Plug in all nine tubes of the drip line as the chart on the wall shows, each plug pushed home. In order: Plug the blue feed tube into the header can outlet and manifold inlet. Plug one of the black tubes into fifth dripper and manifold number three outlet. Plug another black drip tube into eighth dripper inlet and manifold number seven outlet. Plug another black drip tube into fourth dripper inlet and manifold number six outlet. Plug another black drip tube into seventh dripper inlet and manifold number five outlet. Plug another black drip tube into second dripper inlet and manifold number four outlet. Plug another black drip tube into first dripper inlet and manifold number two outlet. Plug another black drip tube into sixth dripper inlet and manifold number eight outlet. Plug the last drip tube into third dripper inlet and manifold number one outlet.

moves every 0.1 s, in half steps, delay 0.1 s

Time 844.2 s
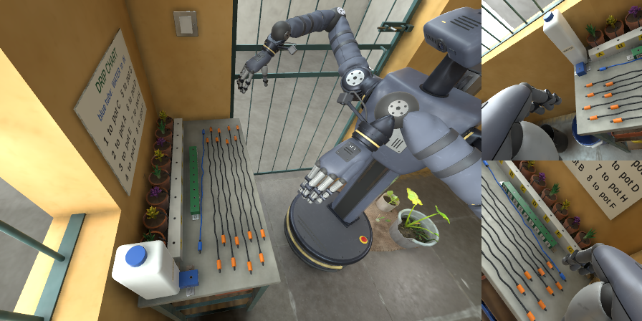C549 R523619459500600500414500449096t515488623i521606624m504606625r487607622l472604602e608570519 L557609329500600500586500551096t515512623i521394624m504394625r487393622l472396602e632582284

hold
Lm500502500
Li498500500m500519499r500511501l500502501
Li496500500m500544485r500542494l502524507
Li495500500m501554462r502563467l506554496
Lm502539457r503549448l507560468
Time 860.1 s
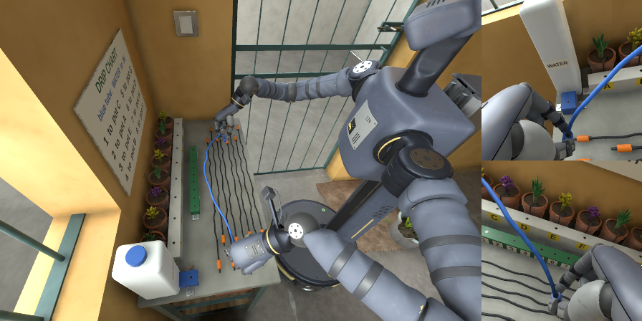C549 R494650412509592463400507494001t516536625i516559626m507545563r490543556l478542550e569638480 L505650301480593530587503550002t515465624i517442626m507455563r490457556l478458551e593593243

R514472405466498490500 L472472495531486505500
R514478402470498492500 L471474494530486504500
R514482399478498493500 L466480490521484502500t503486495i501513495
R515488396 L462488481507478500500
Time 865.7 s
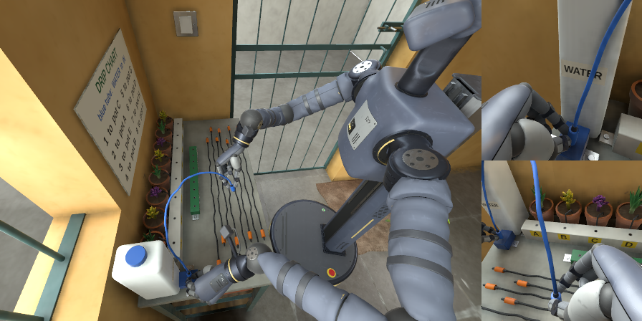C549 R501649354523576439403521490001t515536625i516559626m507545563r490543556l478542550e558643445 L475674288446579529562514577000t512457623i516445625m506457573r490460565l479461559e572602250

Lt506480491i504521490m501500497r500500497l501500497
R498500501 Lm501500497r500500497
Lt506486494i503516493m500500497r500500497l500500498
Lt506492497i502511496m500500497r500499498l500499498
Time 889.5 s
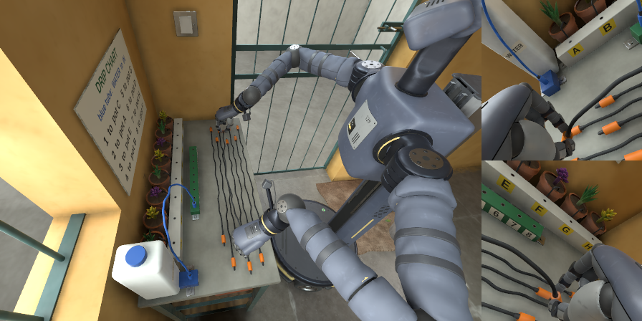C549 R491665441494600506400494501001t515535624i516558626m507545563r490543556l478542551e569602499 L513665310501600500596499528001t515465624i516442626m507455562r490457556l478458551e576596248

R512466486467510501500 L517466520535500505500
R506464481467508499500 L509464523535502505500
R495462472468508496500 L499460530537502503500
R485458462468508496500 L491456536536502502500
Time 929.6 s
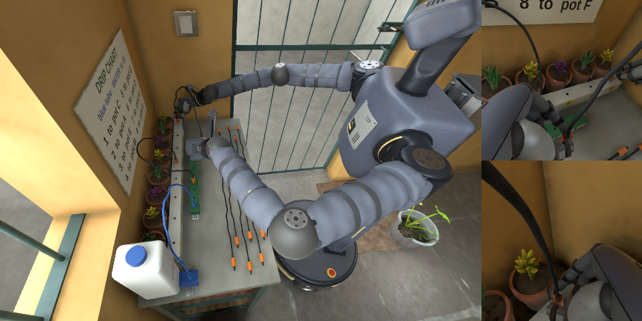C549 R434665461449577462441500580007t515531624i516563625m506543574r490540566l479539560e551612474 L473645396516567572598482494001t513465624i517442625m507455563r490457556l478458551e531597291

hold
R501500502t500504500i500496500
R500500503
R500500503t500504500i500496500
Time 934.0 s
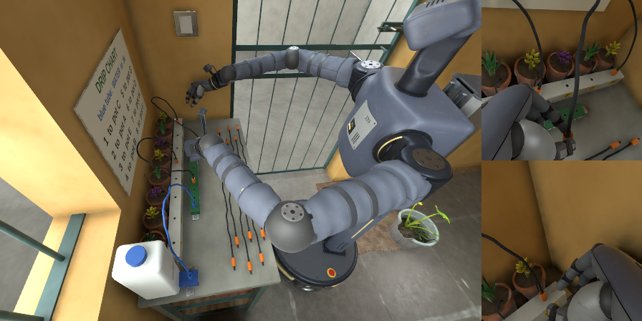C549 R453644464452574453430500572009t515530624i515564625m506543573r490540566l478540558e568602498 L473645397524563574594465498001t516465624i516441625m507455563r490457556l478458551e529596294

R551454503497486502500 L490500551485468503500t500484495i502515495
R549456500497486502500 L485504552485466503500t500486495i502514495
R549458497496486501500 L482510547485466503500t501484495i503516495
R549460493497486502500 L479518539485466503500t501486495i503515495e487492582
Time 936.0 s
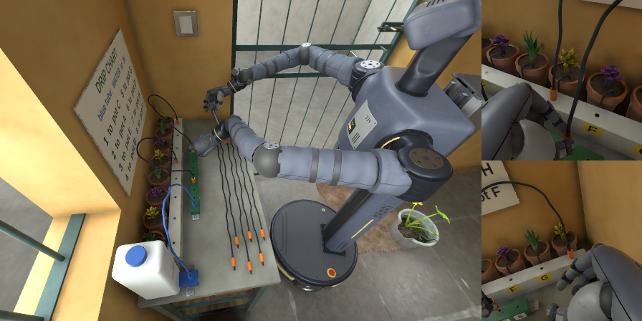C549 R474649454470566431409500540009t515530624i515564625m506543574r490540566l479539559e584603509 L459668413451578538563501578001t515464624i516441626m507455563r490457556l478458551e526606344

hold
hold
hold
R500502500
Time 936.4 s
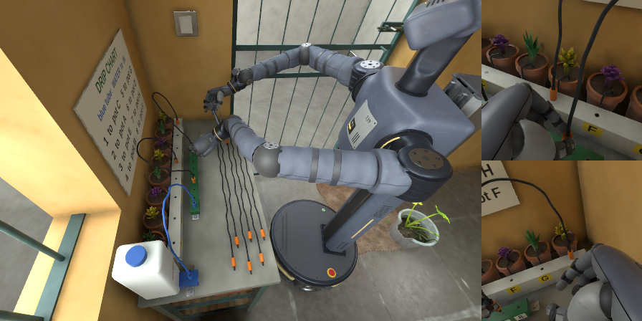C549 R474649454469565430408500540009t515530624i515564625m506543574r490540566l479539559e584603509 L459668413451578538563501578001t515464624i516441626m507455563r490457556l478458551e526606344

R500504500
R500504500
hold
hold
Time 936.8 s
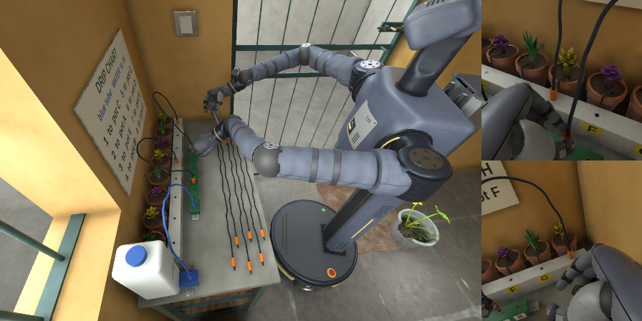C549 R474649454469565430408500540009t515530624i515564625m506543574r490540566l479539559e584603509 L459668413451578538563501578001t515464624i516441626m507455563r490457556l478458551e526606344

L502508503498500504500
L505514507493500507500e508522514
L503514505e507526510
L499508498e503518498
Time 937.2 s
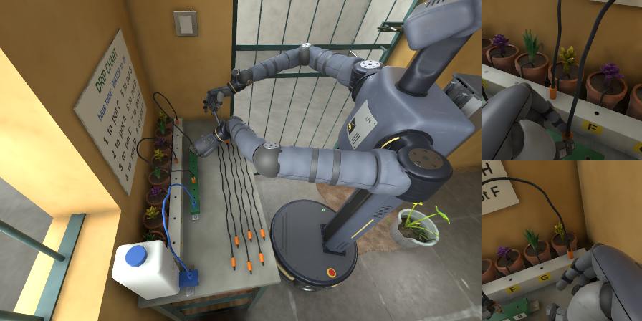C549 R474649454469565430408500540009t515530624i515564625m506543574r490540566l479539559e584603509 L459670413449578537563505578001t515464624i516441626m507455563r490457556l478458551e527608345

L498506494e501514494
R500500497 L497504495e503514493
L498508497e503516498
L499510498e504518499
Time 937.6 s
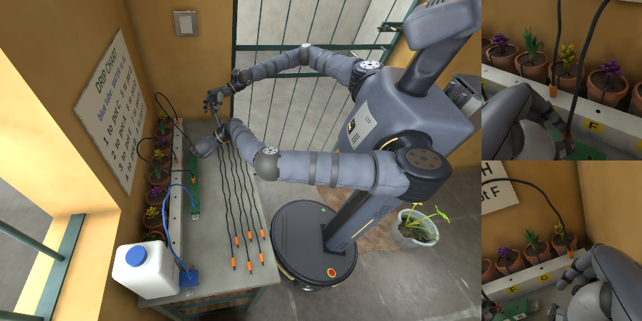C549 R474649454469565430408500540009t515530624i515564625m506543574r490540566l479539559e584604509 L459672413448578536563506578001t515464624i516441626m507455563r490457556l478458551e528612345

L502518499t501485495i503516494e506524501
L503528498t501482493i504519492e508534501
L502526499500500500500t500479492i504522491e508528501
Lt500476490i503524489
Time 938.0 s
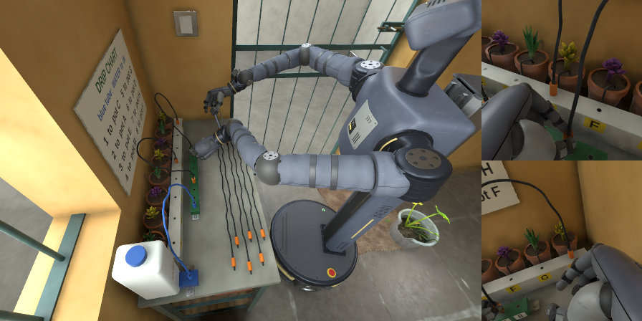C549 R475649454469565430408500540009t515530624i515564625m506543574r490540566l479539559e584604509 L459674413448577536563506578001t517464624i517441626m507455563r490457556l478458551e529616344

Lt501485494i501515493
hold
Lt500502502i498498502m499501512r500503511l501503509
Lt500501502
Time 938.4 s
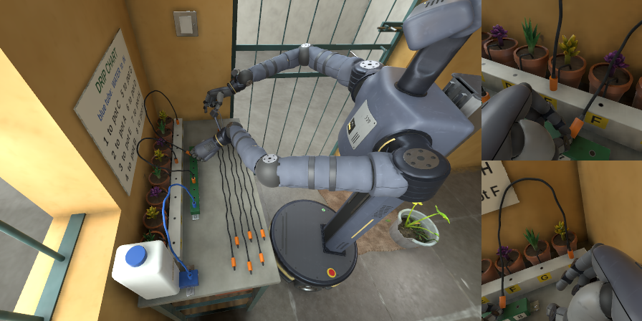C549 R474650454469565430408500540009t515530624i515564625m506543574r490540566l479539559e584604509 L459676413448577536563506578000t514458622i517448623m507455563r490457556l478458551e530618345

Lt501499501i500500501
Lt501497499i500503499r500500502
Lt503485494i503515494m500500498r500500498l500500499
Lt504475489i505525488m500500497r500500497l500500497
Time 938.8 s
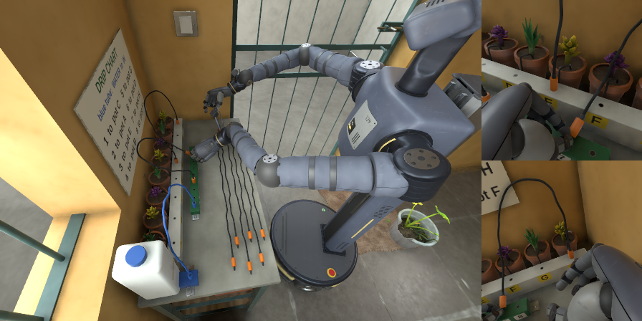C549 R474649454469565430408500540009t515530624i515564625m506543574r490540566l479539559e584604509 L459676413448577536562506578000t514459624i516446625m506456574r490460566l479461559e530618345

Lt502484494i502516493m500500497r500500497l501500497
Lt502489495i502511495m500500498
L500502500t502497498i501504498m501500500r501500500l501500500
Lt502508499i500493500m500500502r500500502l500500502e503512500
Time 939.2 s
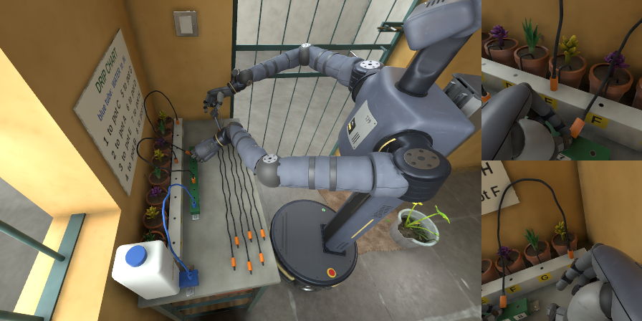C549 R474649454469565430408500540009t515530624i515564625m506543574r490540566l479539559e584604509 L459676413448577536563506578000t514457624i517448625m506456571r490460563l479461557e530618345

Lt500513500i498487501m500500503
L500500500t500512501m500500503r500500502l500500502e504516499
L500496500t500507501e503514498
L500490500502500499500t500502501i499498500r500500501l500500501e503508493
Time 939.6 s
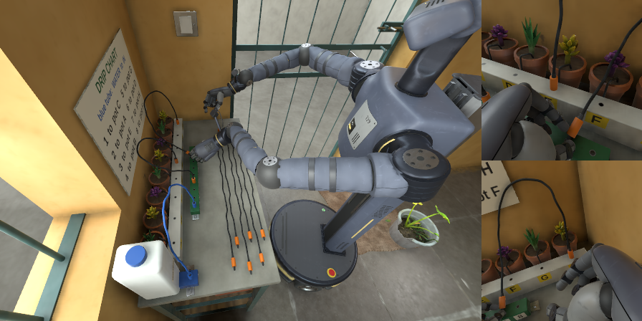C549 R474650454469565430408500540009t515530624i515564625m506543574r490540566l479539559e584604509 L459676413448577536563506578004t515467623i516439625m506456573r490460565l479461558e530621344

L497472500507500495500e497500485
L496464498511500495500t500499500
L499476498
hold
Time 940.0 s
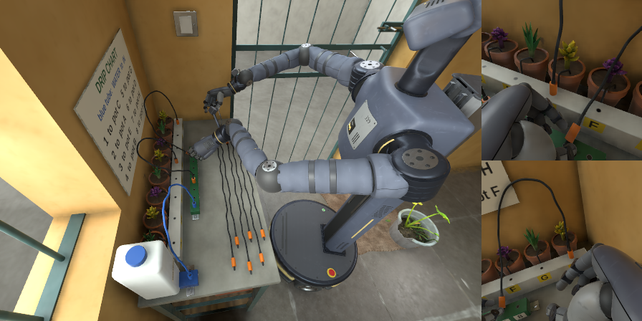C549 R474650454469565430408500540009t515530624i515564625m506543574r490540566l479539559e584604509 L459671413450577539563501578009t515471624i515435626m506456575r490460566l479461559e530621341

hold
hold
hold
hold
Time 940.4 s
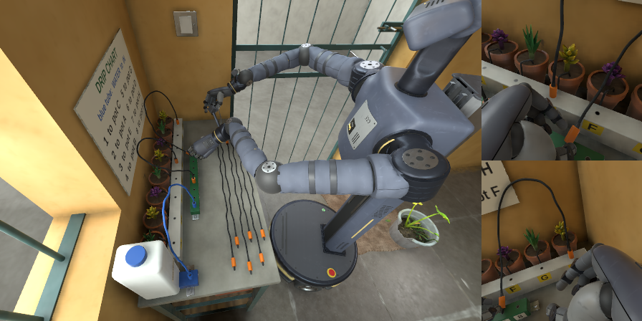C549 R474650454469565430408500540009t515530624i515564625m506543574r490540566l479539559e584604509 L459670413450577540563500578009t515470624i515435626m506456575r490460566l479461559e530621341

hold
R494500487500506493500t500498500i500502500 L507484493t500501500i500499500
R485500472498514484500 L518464485t501495499i501505499m500500499r500500499
R474498450498520480500t500498500 L530442474t501501500i500499500m499500500r500500501
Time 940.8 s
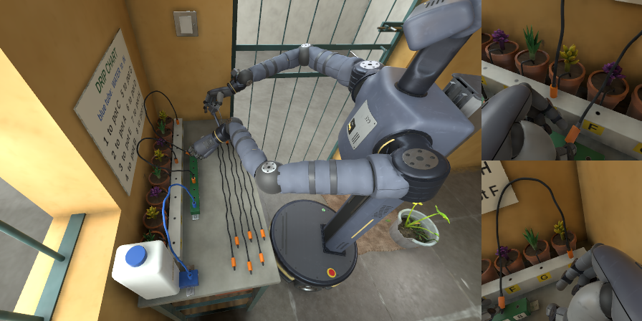C549 R474650453470566431409502542009t515529624i515564625m506543574r490540566l479539559e583604508 L460669412450577540563500578009t515470624i515435626m506456575r490460566l479461559e529620340

R465498437497522475500e437496459 L538430463500502500500t501491498i501508498m500500498r500500499l500500499
R462500432497524475500e427492449 L539422455503510500500t500502501i499497501m500500501r500500501l501500500e485466423
R463508433499524474500e428494440 L537426445504518502500m500500501e490464402
R464516435498524472500e431500434 L529432433507526503500m500500501l500500501e500468382
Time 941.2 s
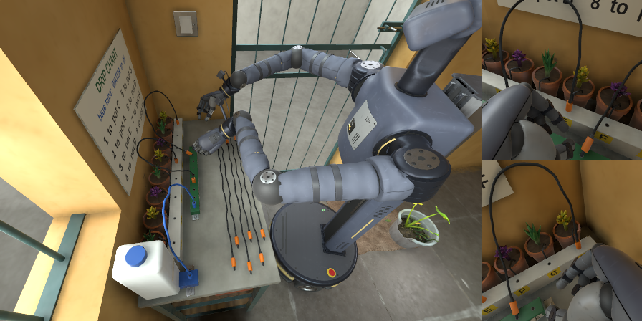C549 R467650441471569434419519556012t515527624i515566625m506543574r490540566l479539559e570604500 L467655405451576542565500576002t516465623i516440625m506456573r490460566l479461559e526615327

R465524437496524473500e435502429 L521442422507532503500e513470369
R468536441497524475500e441506427 L510458410507536503500e530476359
R471546449497522475500e447510425 L501472404508536504500e547482359
R477552457497522475500 L495482406508534504500e557482369
